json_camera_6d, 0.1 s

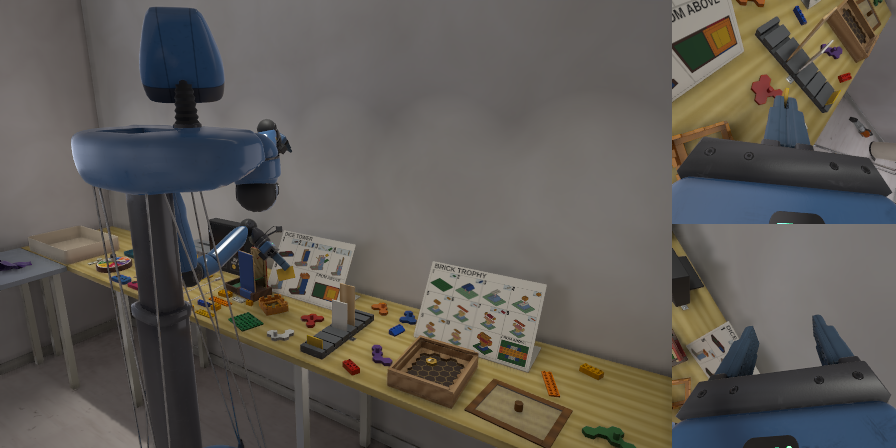R -236 -301 2035, 18 36 91, 61 -77 19, 70. L -204 173 1857, 70 71 -9, -5 -7 -100, 3. Base. Camera 881, -1 -96 -26
{"right": {"position": [-0.236, -0.301, 2.035], "rotation": [-0.772, -0.521, 0.363, 0.608, -0.772, 0.185], "gripper": 0.070}, "left": {"position": [-0.204, 0.173, 1.857], "rotation": [0.711, -0.703, 0.017, -0.049, -0.073, -0.996], "gripper": 0.003}, "base": [0.000, 0.000, 0.000]}

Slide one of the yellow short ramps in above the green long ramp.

{"right": {"position": [-0.235, -0.301, 2.035], "rotation": [-0.772, -0.521, 0.364, 0.608, -0.772, 0.185], "gripper": 0.070}, "left": {"position": [-0.232, 0.146, 1.893], "rotation": [0.672, -0.730, 0.120, 0.032, -0.133, -0.991], "gripper": 0.000}, "base": [0.000, 0.000, 0.000]}
